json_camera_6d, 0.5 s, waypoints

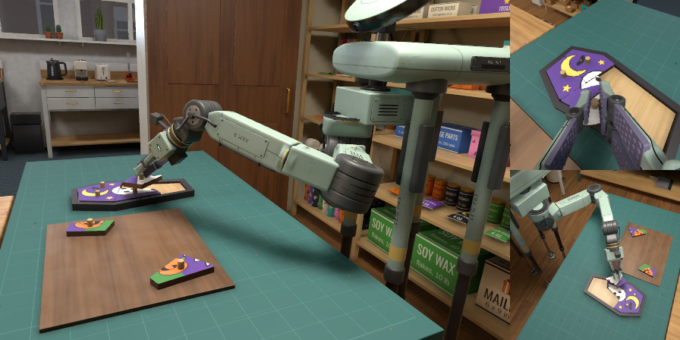R -289 -4 995, -71 49 52, 46 -23 85, 11. Base. Camera 393, 5 -96 -29
{"arm": {"position": [-0.289, -0.004, 0.995], "rotation": [-0.536, -0.842, 0.059, 0.463, -0.235, 0.855], "gripper": 0.011}, "base": [0.000, 0.000, 0.000]}

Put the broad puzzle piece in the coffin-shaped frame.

{"arm": {"position": [-0.313, -0.016, 1.033], "rotation": [-0.261, -0.910, 0.322, 0.886, -0.093, 0.455], "gripper": 0.000}, "base": [0.000, 0.000, 0.000]}
